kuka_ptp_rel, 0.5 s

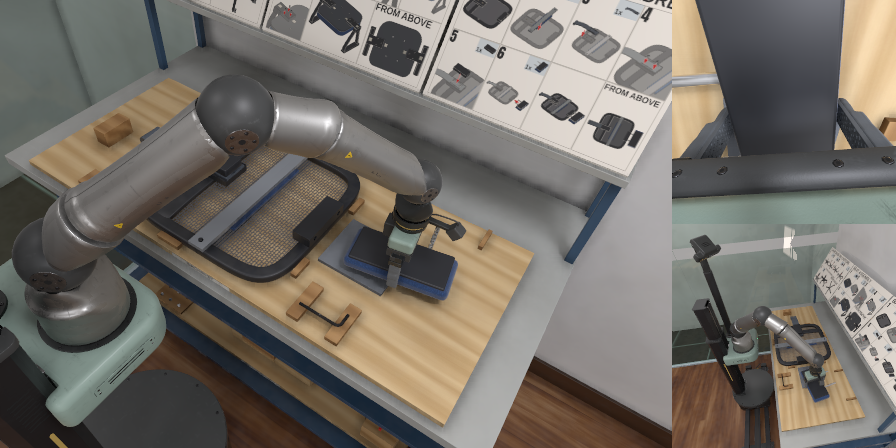R joints 49 45 12 86 -11 50 -134, 482 -394 800, 0 0 -100, -98 -18 0, 100. Torso joints 432. Base. Camera -154 -607 1628, 58 34 -74, 55 -83 5

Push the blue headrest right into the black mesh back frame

PTP_REL {A1 4.88, A2 -0.57, A3 9.11, A4 3.66, A5 -7.85, A6 -0.50, A7 -28.82}
GRIP(80.0)
